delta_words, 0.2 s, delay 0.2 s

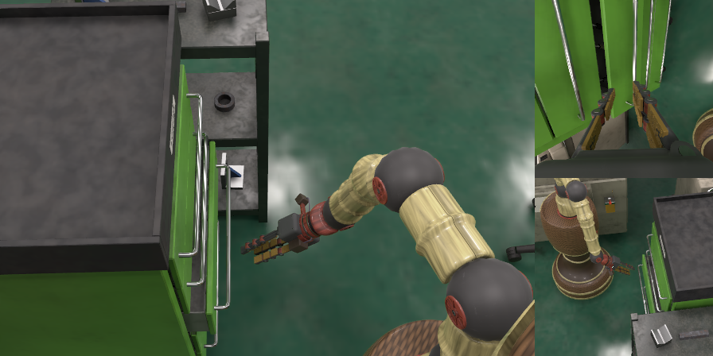R -26 1421 670, -72 70 -3, 70 72 4, 36. Camera 1617, 0 85 53, 100 0 0

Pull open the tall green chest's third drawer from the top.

R left 7 down 55 near 3 tipleft 1
